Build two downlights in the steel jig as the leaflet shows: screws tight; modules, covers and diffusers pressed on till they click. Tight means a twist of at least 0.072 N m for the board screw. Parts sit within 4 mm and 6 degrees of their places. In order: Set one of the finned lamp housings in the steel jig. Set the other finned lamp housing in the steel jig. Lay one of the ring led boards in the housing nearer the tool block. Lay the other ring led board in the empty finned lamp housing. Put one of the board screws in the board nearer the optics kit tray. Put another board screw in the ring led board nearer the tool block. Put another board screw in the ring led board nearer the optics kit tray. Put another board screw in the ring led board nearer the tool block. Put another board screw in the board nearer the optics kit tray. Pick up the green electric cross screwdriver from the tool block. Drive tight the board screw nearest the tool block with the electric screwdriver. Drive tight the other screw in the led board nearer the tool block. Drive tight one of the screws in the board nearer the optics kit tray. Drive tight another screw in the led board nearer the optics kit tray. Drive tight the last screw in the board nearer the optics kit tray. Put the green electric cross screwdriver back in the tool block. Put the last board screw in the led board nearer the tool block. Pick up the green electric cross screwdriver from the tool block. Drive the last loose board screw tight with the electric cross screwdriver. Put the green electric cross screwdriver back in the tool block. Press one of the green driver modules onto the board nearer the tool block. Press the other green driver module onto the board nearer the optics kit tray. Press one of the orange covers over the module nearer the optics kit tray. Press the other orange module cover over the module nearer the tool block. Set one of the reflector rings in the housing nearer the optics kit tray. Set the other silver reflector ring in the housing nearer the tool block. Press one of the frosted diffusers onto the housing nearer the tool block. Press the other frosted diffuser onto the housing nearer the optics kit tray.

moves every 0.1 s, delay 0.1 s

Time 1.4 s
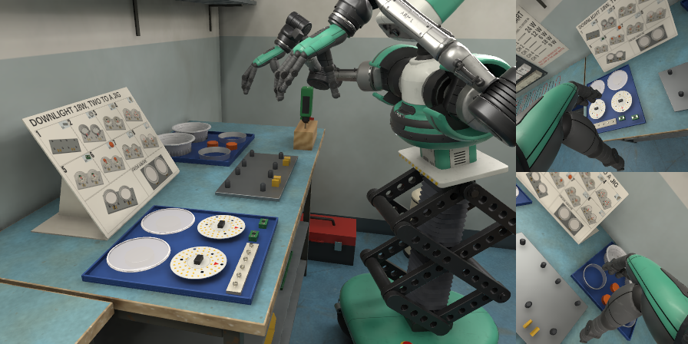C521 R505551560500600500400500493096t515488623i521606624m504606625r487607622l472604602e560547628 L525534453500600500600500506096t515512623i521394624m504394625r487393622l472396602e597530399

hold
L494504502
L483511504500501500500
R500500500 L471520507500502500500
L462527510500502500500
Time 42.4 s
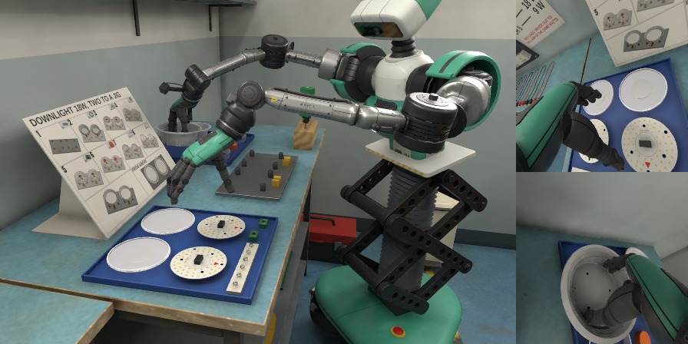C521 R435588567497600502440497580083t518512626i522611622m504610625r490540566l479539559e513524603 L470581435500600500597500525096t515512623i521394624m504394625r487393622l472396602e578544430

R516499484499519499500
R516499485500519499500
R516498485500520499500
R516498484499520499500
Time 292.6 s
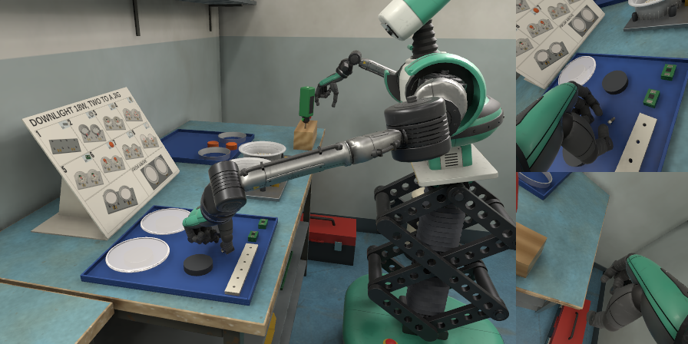C521 R572583668500600501408500540035t515513625i515581625m506543574r490540566l478539559e670564634 L479606421512598515565503424006t517468606i518438608m506456574r490460566l478461560e565541408

L500500498501481497500
L500500498501482498500
L499500497501483498500
L499500498500486498500
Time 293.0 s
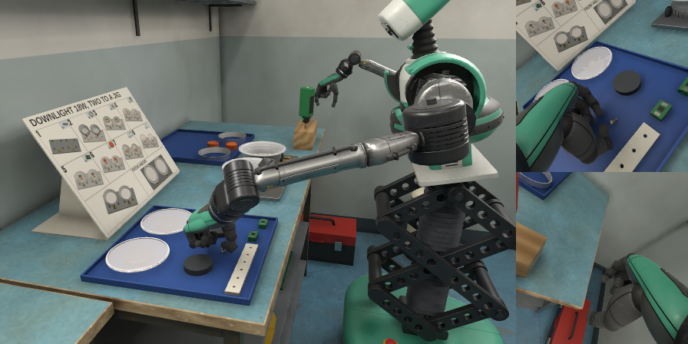C521 R572583668500600501408500540035t515513625i515581625m506543574r490540566l478539559e670564634 L479606420511597520582502443006t517468606i518438608m506456574r490460566l478461560e571542404

L500500499500489498500
hold
hold
L500500499500500500500
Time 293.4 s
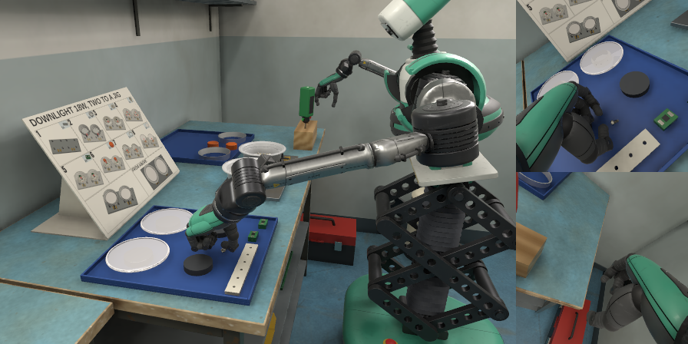C521 R572583668500600501408500540035t515513625i515581625m506543574r490540566l478539559e670564634 L479606420511597521589500454006t517468606i518438608m506456574r490460566l478461560e575542403

hold
L500501501
L503505505t500498499i500502499m500500499r500500499l501500499
L506510509t500499500i500501500m500500501r499500500l501500500
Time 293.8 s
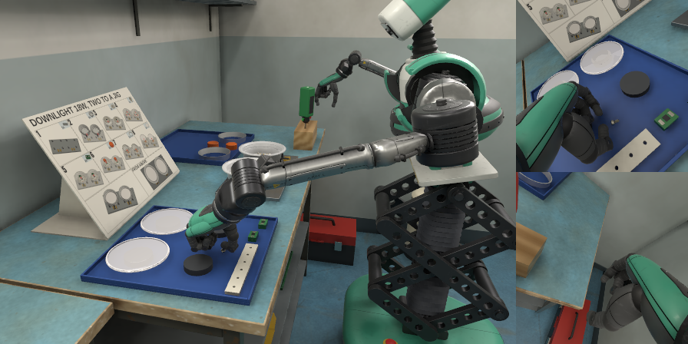C521 R572583668500600501408500540035t515513625i515581625m506543574r490540566l478539559e670564634 L478606419511597521589500455006t517468606i518438608m506456574r490460566l478461560e575542403

L505511507t500499500i500502500m500500499r500500499l500500499
L502510503t500500501i500500501m500500501r500500501l500500501
Ll500500501
L500502500l501500500
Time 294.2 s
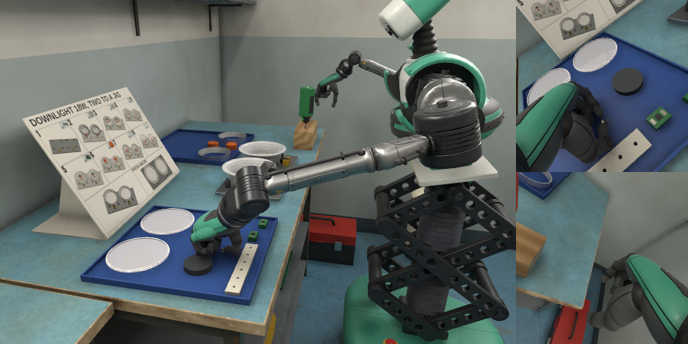C521 R572583668500600501408500540035t515513625i515581625m506543574r490540566l478539559e670564634 L480611422511597521589500455005t517467606i518439608m507457574r490460566l479461560e576542403

hold
Ll500500499
Lt500498500i500503500
Lt500495500i500505500
Li500505500
Li501505500
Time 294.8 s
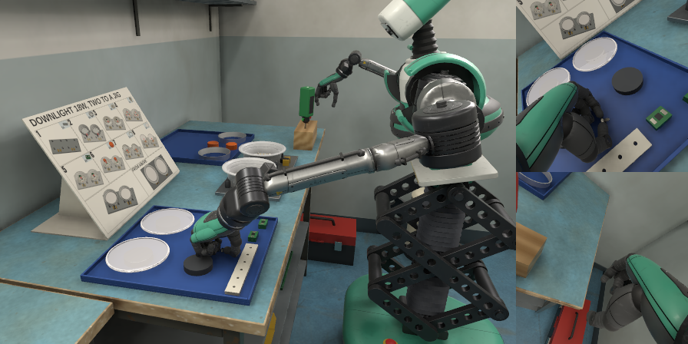C521 R572583668500600501408500540035t515513625i515581625m506543574r490540566l478539559e670564634 L480611422511597521589500455000t517464607i518442608m507457574r490460566l478461559e575542403

Lt500503499i500501499
Lt501501498i501503498m500500499r500500499
Lt501499498m500500497r500500497l501500497
Li501503498
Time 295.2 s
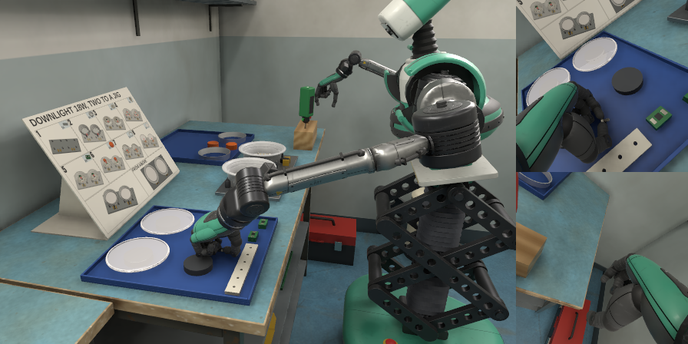C521 R572583668500600501408500540035t515513625i515581625m506543574r490540566l478539559e670564634 L480611422511597521589500454000t518465606i519444607m507457574r490460566l478461559e575542403

Lt500497499i500503499m500500497r500500497
Lm500500497r500500497l501500498
Lt500499500i500501500m500500497r500500497l500500498
Lm500500497r500499498l500499498
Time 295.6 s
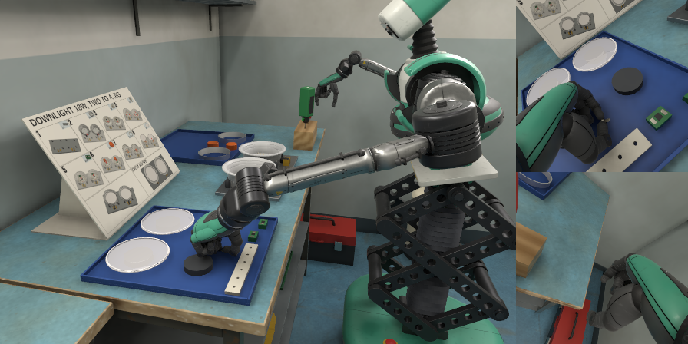C521 R572583668500600501408500540035t515513625i515581625m506543574r490540566l478539559e670564634 L480611422511597521589500454000t518464605i519445607m507456570r490460562l479461556e575542403

L500499500
L500498500t500498500i500502500
L500497500
L500496500i500502499
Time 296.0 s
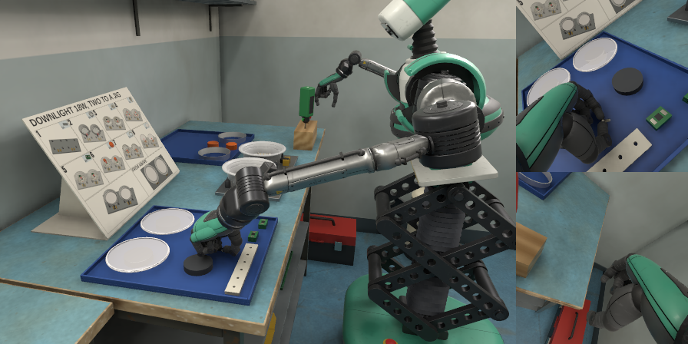C521 R572583668500600501408500540035t515513625i515581625m506543574r490540566l478539559e670564634 L480610422511597521589500454000t518464606i519445608m507456568r490459561l479460554e575542403

L500496500i500503499
L500496500t500498499
hold
hold
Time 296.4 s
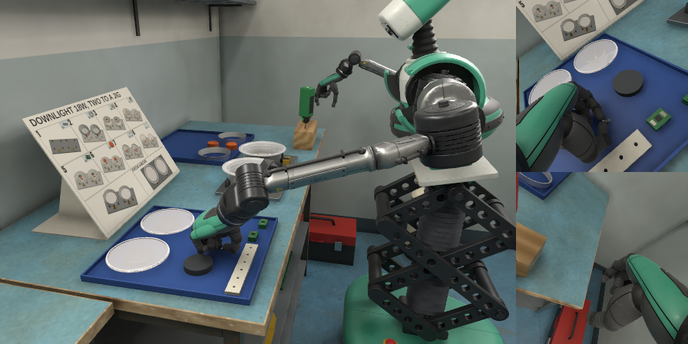C521 R572583668500600501408500540035t515513625i515581625m506543574r490540566l478539559e670564634 L480609422511597521589500454000t518464606i519445608m507456567r490459561l479460554e576542403

hold
L500491500
L500483500
L502478500498501503500
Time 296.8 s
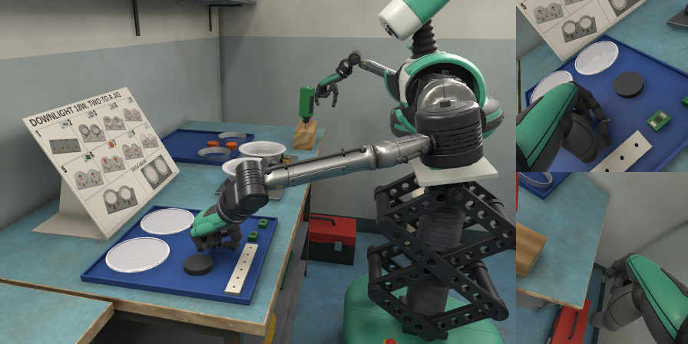C521 R572583668500600501408500540035t515513625i515581625m506543574r490540566l478539559e670564634 L480608422511597521589500455000t518464606i519445608m507456567r490459561l479460554e576542402

L504479499495503505500
L505486499491506508500
L506494499489508510500
L507499499488509512500
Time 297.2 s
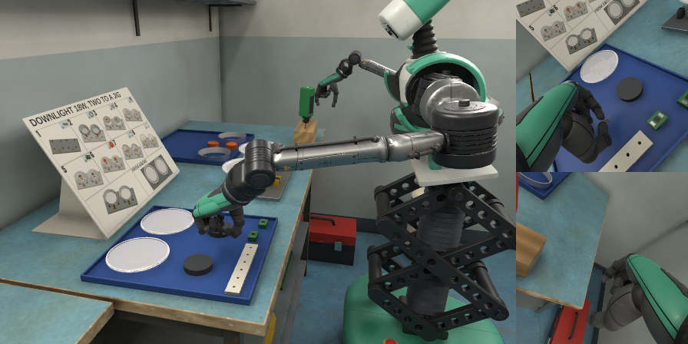C521 R572583668500600501408500540035t515513625i515581625m506543574r490540566l478539559e670564634 L481600421503599512586503449000t518464606i519445608m507456567r490459561l479460554e581542401

L508500499489509512500e520505497
L508500499489509512500e520506497
L507500499488508512500e519506498
L507500499488508512500e519504497
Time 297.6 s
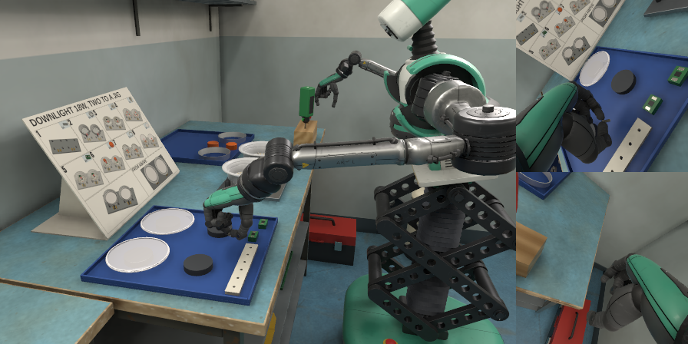C521 R572583668500600501408500540035t515513625i515581625m506543574r490540566l478539559e670564634 L484600420486599495578508438000t518464606i519445608m507456567r490459561l479460554e589543399

L508501499488509511500e519504497
L508501498489509511500e519503498
L507501498489508512500e519504498
L507501498488508512500e519505499
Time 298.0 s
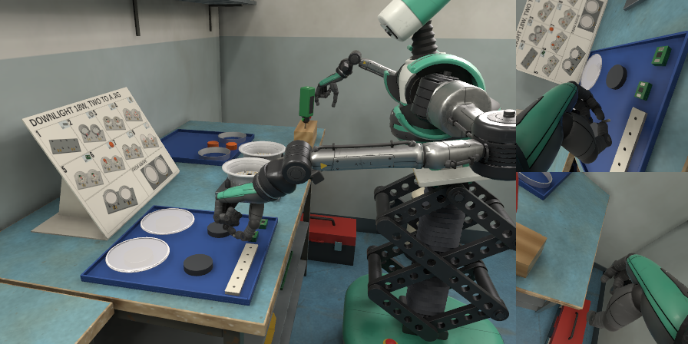C521 R572583668500600501408500540035t515513625i515581625m506543574r490540566l478539559e670564634 L486600419468593481568509427000t518464606i519445608m507456567r490459561l479460554e597545398

L508501498488509512500e520505500
L507501498489508512500
L507502498489508511500
L506502498489507510500
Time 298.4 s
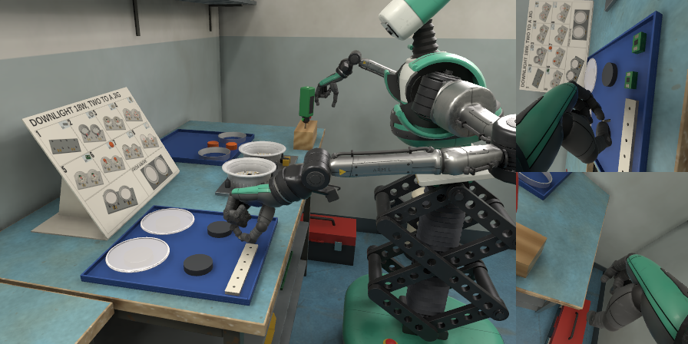C521 R572583668500600501408500540035t515513625i515581625m506543574r490540566l478539559e670563634 L488600418450582471558506419000t518464606i519445608m507456567r490459561l479460554e605547398

L506501498491507509500
L505501499492506508500
L504502498493505507500
L503505499495504505500
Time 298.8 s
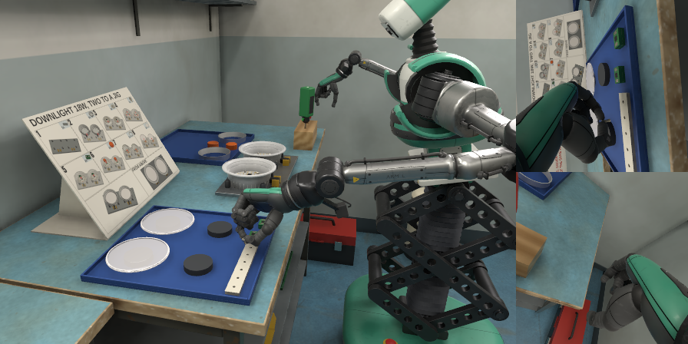C521 R572583668500600501408500540035t515513625i515581625m506543574r490540566l478539559e670563634 L490600417439571466550502414000t518464606i519445608m507456567r490459561l479460554e611548399

L503508499497502504500
L502510500498501502500
L501510500
L500506500
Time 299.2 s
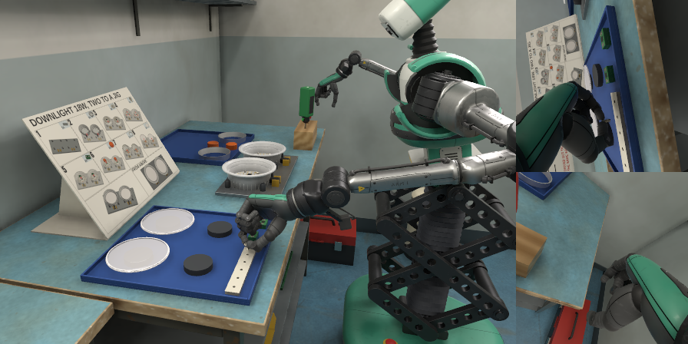C521 R572583668500600501408500540035t515513625i515581625m506543574r490540566l478539559e670563634 L491603417433566465547500412000t518464606i519445608m507456567r490459561l479460554e613548399

hold
hold
hold
hold
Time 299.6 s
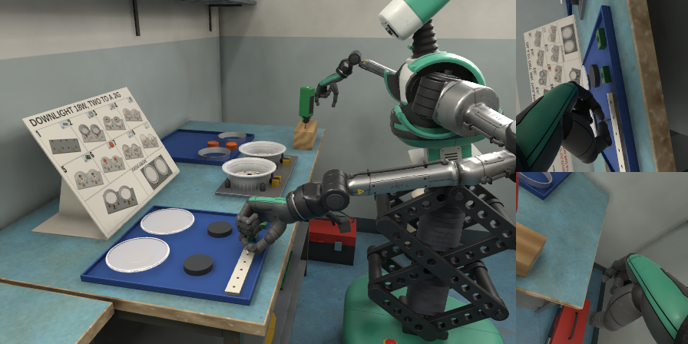C521 R572583668500600501408500540035t515513625i515581625m506543574r490540566l478539559e670563634 L491604417433566465547500412000t518464606i519445608m507456567r490459561l479460554e612548399

hold
L500499500
hold
L500499500i501503497
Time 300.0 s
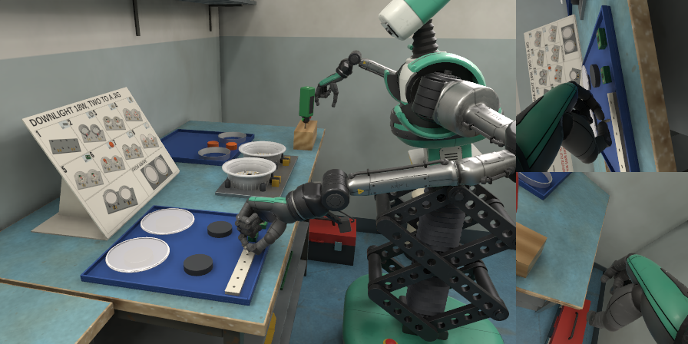C521 R572583668500600501408500540035t515513625i515581625m506543574r490540566l478539559e670563634 L491604417433566465547500412000t518464606i519445608m507456567r490459561l479460554e612548399

hold
hold
L500503501
L500505502
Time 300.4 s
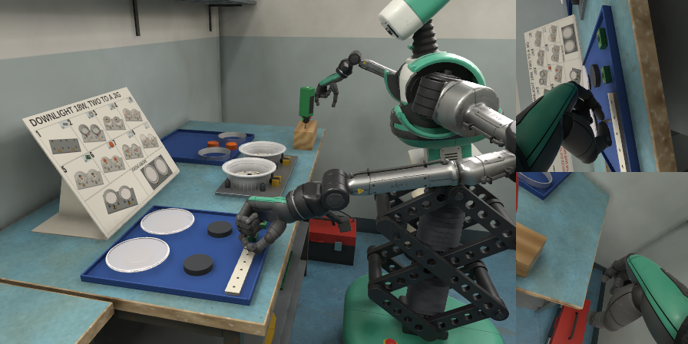C521 R572583668500600501408500540035t515513625i515581625m506543574r490540566l478539559e670563634 L491604417433566465547500412000t517465606i519445608m507456567r490459561l479460554e612548399

L500504501
hold
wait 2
L500500501
L500501501
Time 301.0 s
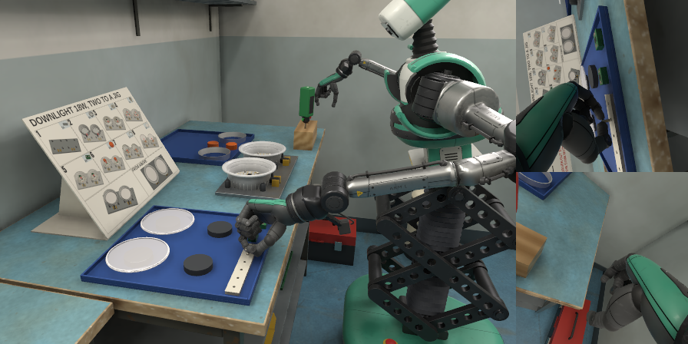C521 R572583668500600501408500540035t515513625i515581625m506543574r490540566l478539559e670563634 L491606417433566465547500412000t517465606i519445608m507456567r490459561l479460554e612548399

hold
hold
L500500500
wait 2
L500500500
L500501500
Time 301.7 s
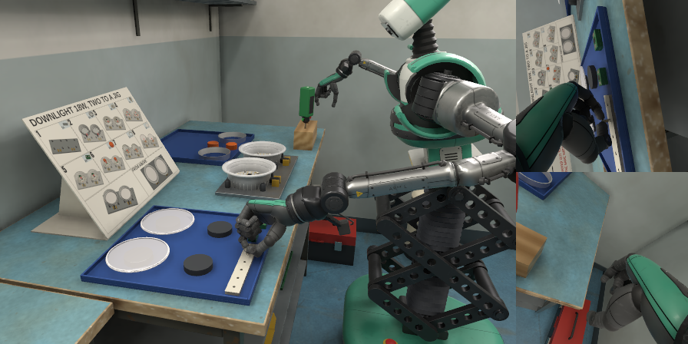C521 R572583668500600501408500540035t515513625i515581625m506543574r490540566l478539559e670563634 L491606417433566465547500412000t517465606i519445608m507456567r490459561l479460554e611548399

hold
hold
L500500500
hold
hold
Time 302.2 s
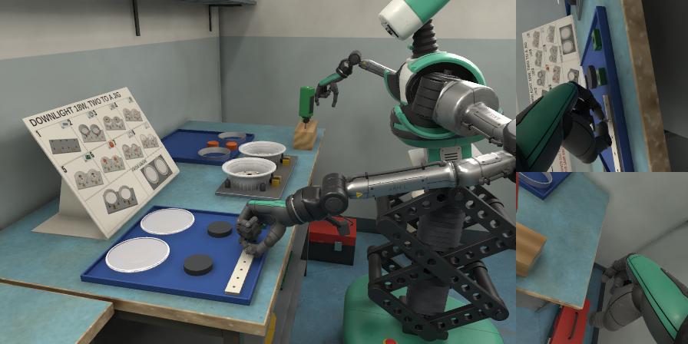C521 R572583668500600501408500540035t515513625i515581625m506543574r490540566l478539559e670563634 L491606417433566465547500412000t517465606i519445608m507456567r490459561l479460554e611548399

hold
L501501500
Lt500497499i500503499
L500501500
hold
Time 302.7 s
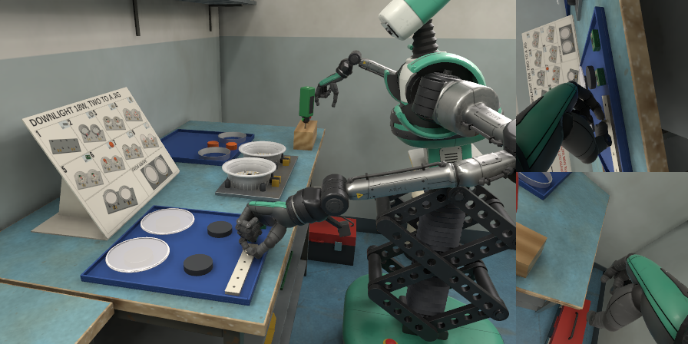C521 R572583668500600501408500540035t515513625i515581625m506543574r490540566l478539559e670563634 L491607417433566465547500412000t517464606i519445608m507456567r490459561l479460554e611548399

hold
hold
L500500500
L500501500
hold
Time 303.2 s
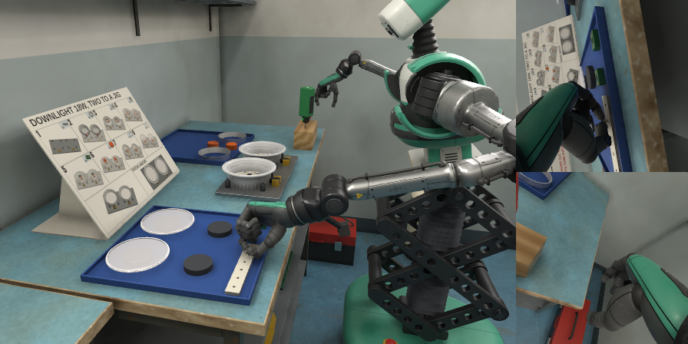C521 R572583668500600501408500540035t515513625i515581625m506543574r490540566l478539559e670563634 L491607417433566465547500412000t517464606i519445608m507456567r490459561l479460554e611548399

hold
Lt500498499i500502499
Lt500499500i500501500
Lt500501500i500499500
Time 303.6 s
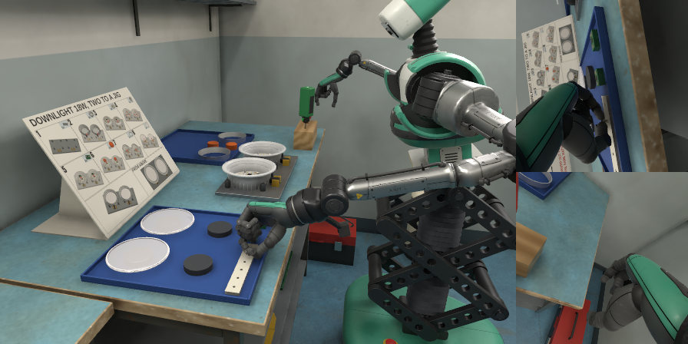C521 R572583668500600501408500540035t515513625i515581625m506543574r490540566l478539559e670563634 L491607417433566465547500412000t517464606i519445608m507456567r490459561l479460554e611548399

Lt500502500i500498500
Lt500503500i500497500
Lt500503501
Lt500504500i499496500
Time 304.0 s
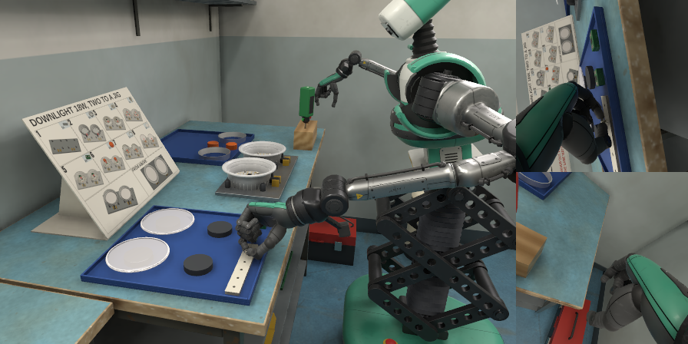C521 R572583668500600501408500540035t515513625i515581625m506543574r490540566l478539559e670563634 L491607417433566465547500412000t517466606i519444608m507456567r490459561l479460554e611548399

Lt500501500i499495500m500500503r500500502l500500502
Lt501500500m500500505r500500504l500501503
Li500498500r500500504l500502503
Ll500501503
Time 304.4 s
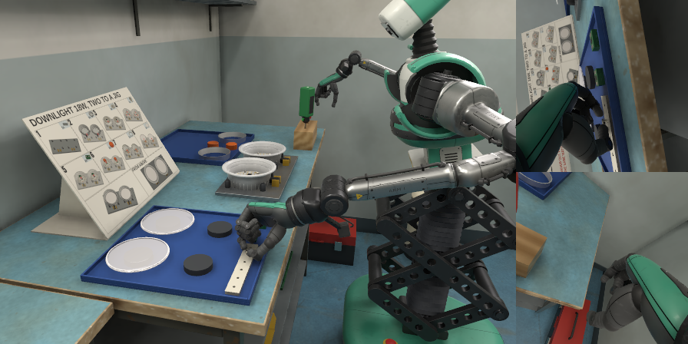C521 R572583668500600501408500540035t515513625i515581625m506543574r490540566l478539559e670563634 L491607417433566465547500412006t517468606i518439608m507457570r490459562l479460556e611548399

Lm499500502r500500502
hold
Lm500500502l500500501
L500499500
hold
L500498500
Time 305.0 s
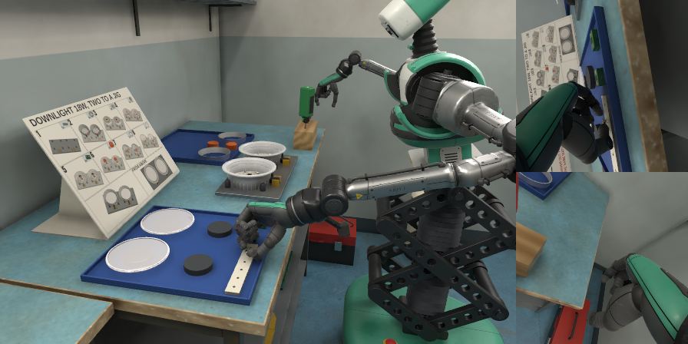C521 R572583668500600501408500540035t515513625i515581625m506543574r490540566l478539559e670563634 L491607417433566465547500412006t518468607i518438608m506457574r490459566l478461559e611548399

L500497500
L500495500e502505501
L500493499e504505501
L500492499e502502501
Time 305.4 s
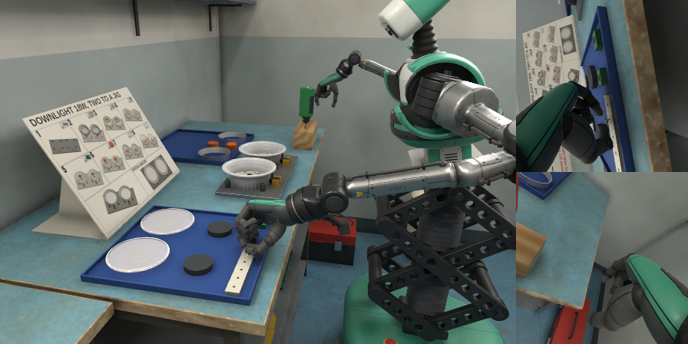C521 R572583668500600501408500540035t515513625i515581625m506543574r490540566l478539559e670563634 L491606417433566465547500412006t518468607i518438608m507457574r490459566l478461559e612548399

L500490500
L501492500
L500493500
hold
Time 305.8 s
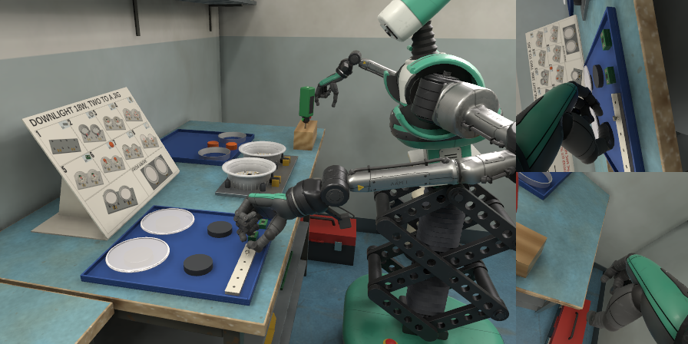C521 R572583668500600501408500540035t515513625i515581625m506543574r490540566l478539559e670564634 L491602417433566465547500412006t518468607i518438608m507457574r490460566l478461559e613548399

hold
hold
L500496500502500496500
L500492499504500492500
L500492499506501488500
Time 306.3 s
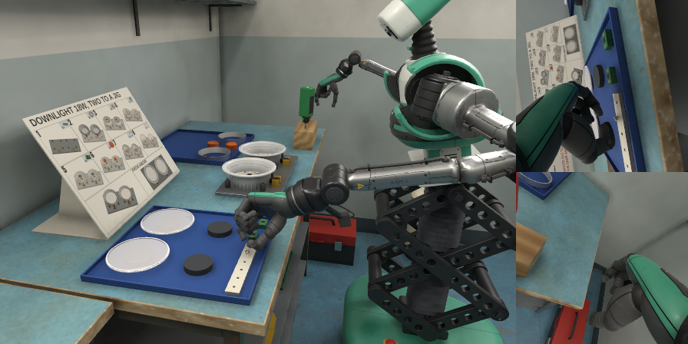C521 R572583668500600501408500540035t515513625i515581625m506543574r490540566l478539559e670564634 L491601417435567465547500412006t518468607i518438608m507457574r490459566l478461559e612548399

L499495499508501485500
L499497500509501483500
L499498499509500482500
L499498499509500482500
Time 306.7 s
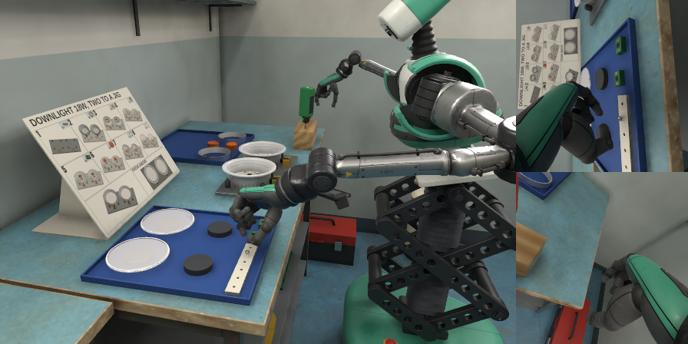C521 R572583668500600501408500540035t515513625i515581625m506543574r490540566l478539559e670564634 L491600417449582474545500411006t518468607i518438608m507457574r490459566l478461559e606547398

L499498499509501482500
L499498499509501482500
L499499499508501482500
L499500499508500482500
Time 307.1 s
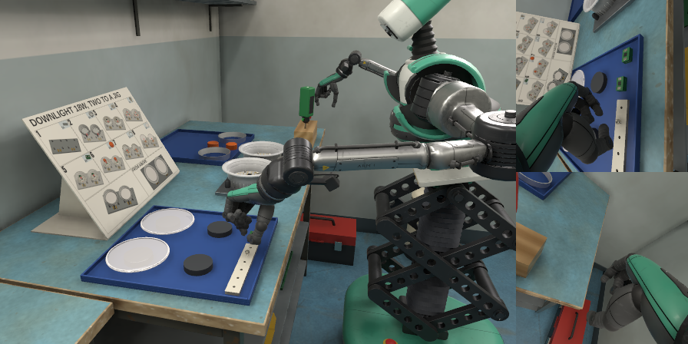C521 R572583668500600501408500540035t515513625i515581625m506543574r490540566l478539559e670564634 L492600417472595487544500410006t518468607i518438608m507457574r490459566l478461559e596545398

L499501499508500483500
L499504500507501487500
L499507500505501491500
L500506499502500495500
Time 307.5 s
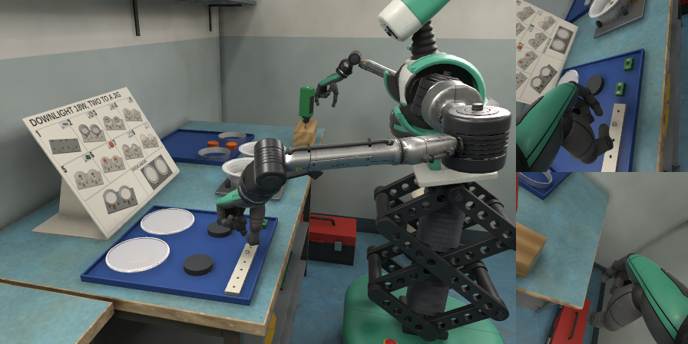C521 R572583668500600501408500540035t515513625i515581625m506543574r490540566l478539559e670564634 L492600418493600497544500410006t518468607i518438608m507457574r490459566l478461559e584543400

hold
hold
L500500500500500500500
hold
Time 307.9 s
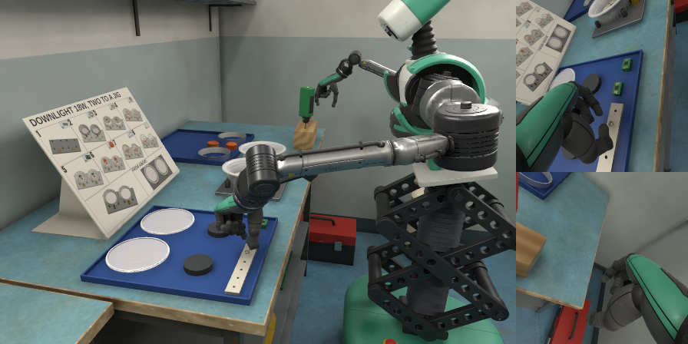C521 R572583668500600501408500540035t515513625i515581625m506543574r490540566l478539559e670564634 L492602417500600500543500410006t518468607i518438608m507457574r490459566l478461559e582543401

hold
L500504501
L501509501
L501512501
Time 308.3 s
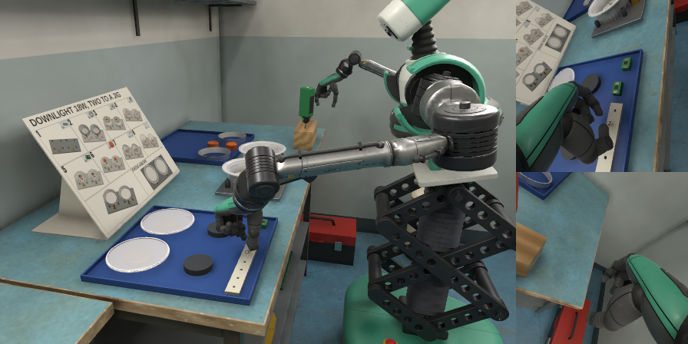C521 R572583668500600501408500540035t515513625i515581625m506543574r490540566l478539559e670564634 L492603418500600500543500410006t518468607i518438608m507457574r490459566l478461559e581543401

L500511500
L500508500
L500506500
hold
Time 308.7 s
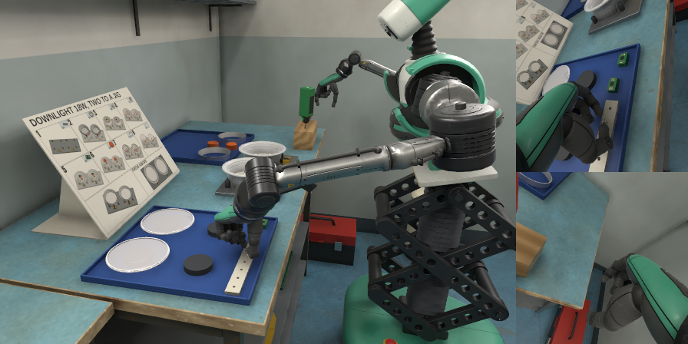C521 R572583668500600501408500540035t515513625i515581625m506543574r490540566l478539559e670564634 L492608418500600500543500410006t518468607i518438608m507457574r490459566l478461559e581543401

hold
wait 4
Lt500495500i501506500
hold
hold
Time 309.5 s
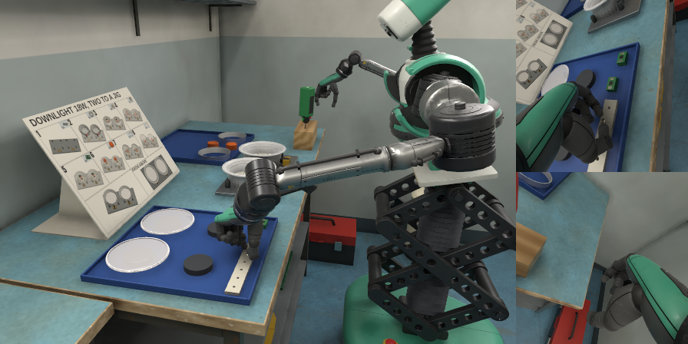C521 R572583668500600501408500540035t515513625i515581625m506543574r490540566l478539559e670564634 L492608418500600500543500410005t518467607i518439608m507457574r490459566l478461559e581543401

Li500506500
Li500505500
Lt500503499i500501499
Lt500499498i500502498m500500498r500500499l501499499
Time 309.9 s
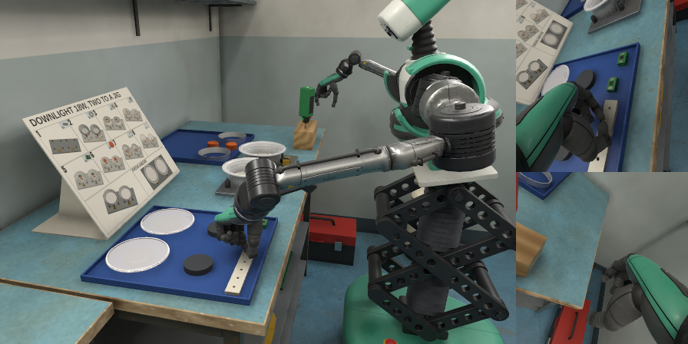C521 R572583668500600501408500540035t515513625i515581625m506543574r490540566l478539559e670564634 L492608418500600500543500410000t517465607i519446609m507457574r490459566l478461559e581543401

Lt501497497i501502497m500500497r500500497l501499497
L500500499i501504498
Lt500498499i500503499m500500497r500500497
Li500503499m500500497r499500497l500500498
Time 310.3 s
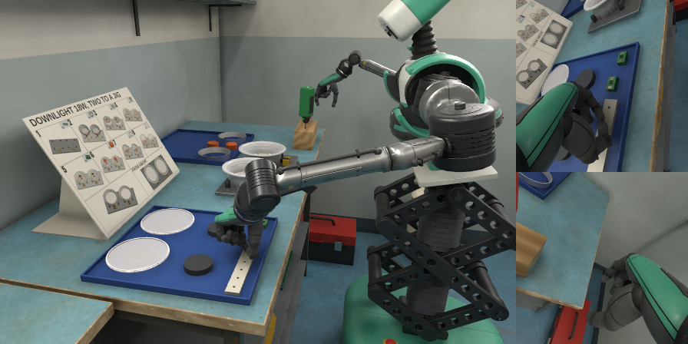C521 R572583668500600501408500540035t515513625i515581625m506543574r490540566l478539559e670564634 L492608418500600500543500410000t518465606i519446608m507457572r491459563l479460557e581543401

Lm500500497l500499498
Lr500499498
hold
hold
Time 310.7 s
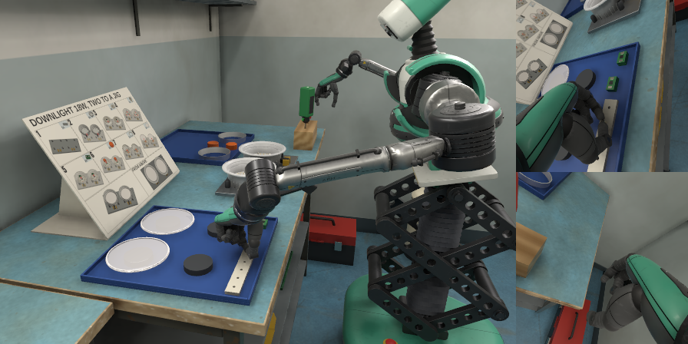C521 R572583668500600501408500540035t515513625i515581625m506543574r490540566l478539559e670564634 L492608418500600500543500410000t518465606i519446608m507456569r490459561l479460555e581543401

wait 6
L501499499
hold
L500498500
hold
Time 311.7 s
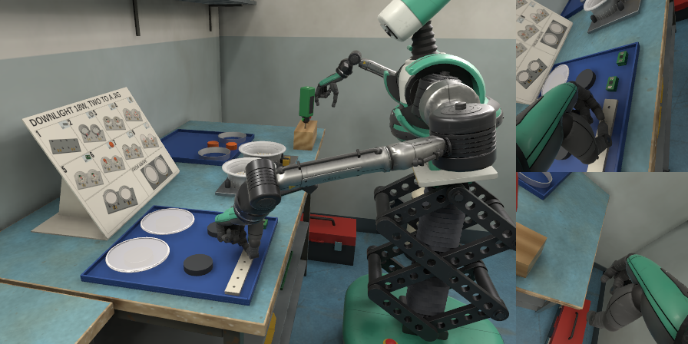C521 R572583668500600501408500540035t515513625i515581625m506543574r490540566l478539559e670564634 L493608417500600500543500410000t517465606i519446608m507457568r490459560l479459555e581543401

hold
hold
hold
L500499500
L500498500
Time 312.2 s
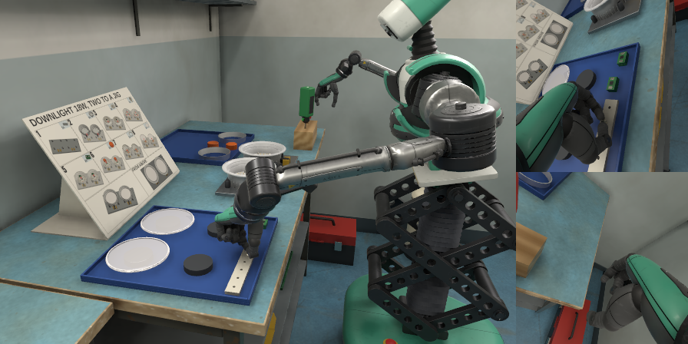C521 R572583668500600501408500540035t515513625i515581625m506543574r490540566l478539559e670564634 L492608418500600500543500410000t517465606i519446608m507457568r490459560l479459555e581543401

hold
L501498500
L501497500
L500497500
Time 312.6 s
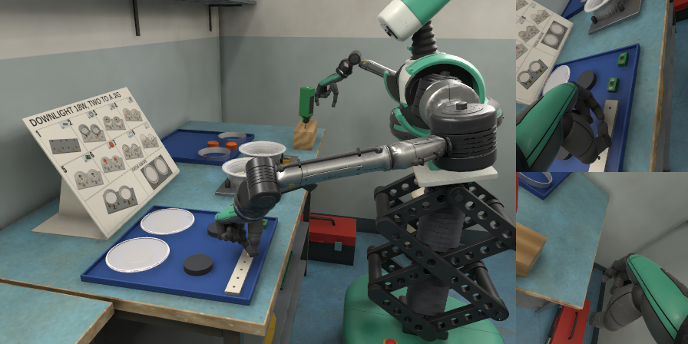C521 R572583668500600501408500540035t515513625i515581625m506543574r490540566l478539559e670564634 L493607418500600500543500410000t517465606i519446608m507457568r490459560l479459555e581543401

L500498500
L500498500
hold
hold
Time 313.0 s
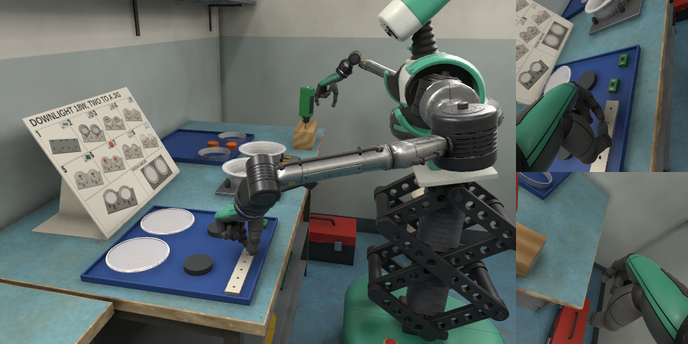C521 R572583668500600501408500540035t515513625i515581625m506543574r490540566l478539559e670564634 L493606417500600500543500410000t517465606i519446608m507457568r490459560l479459555e581543401

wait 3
L499494502500501500500
L497487505500504500500
L493485513500509499500
L489488521500514499500
